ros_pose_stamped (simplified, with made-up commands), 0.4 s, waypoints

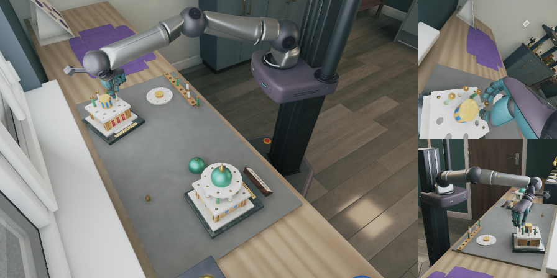R 720 -42 137, -2 -6 -100, -17 -98 6, 24, tips 15 28 125, 24 67 125, 7 67 125, -10 40 62, -22 40 56. Base. Camera 603 901 798, -18 -66 -73, -96 27 -1
pose: {position: {x: 0.7198, y: -0.0416, z: 0.1371}, orientation: {x: 0.996, y: -0.084, z: -0.007, w: 0.029}}
gripper: {position: 0.0242}
thumb: {thumb_x: 0.0148, thumb_y: 0.0277, thumb_z: 0.1246}
index: {index_x: 0.0236, index_y: 0.0668, index_z: 0.1255}
middle: {middle_x: 0.0065, middle_y: 0.0670, middle_z: 0.1253}
ring: {ring_x: -0.0096, ring_y: 0.0401, ring_z: 0.0622}
little: {little_x: -0.0215, little_y: 0.0396, little_z: 0.0564}
base: {forward: 0.0000, left: 0.0000, turn_left: 0.000}

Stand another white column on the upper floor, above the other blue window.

pose: {position: {x: 0.6558, y: -0.0600, z: 0.1652}, orientation: {x: 0.996, y: -0.088, z: -0.011, w: 0.028}}
gripper: {position: 0.0253}
thumb: {thumb_x: 0.0149, thumb_y: 0.0263, thumb_z: 0.1246}
index: {index_x: 0.0232, index_y: 0.0671, index_z: 0.1252}
middle: {middle_x: 0.0065, middle_y: 0.0669, middle_z: 0.1253}
ring: {ring_x: -0.0096, ring_y: 0.0403, ring_z: 0.0656}
little: {little_x: -0.0210, little_y: 0.0392, little_z: 0.0588}
base: {forward: -0.0007, left: 0.0001, turn_left: 0.000}
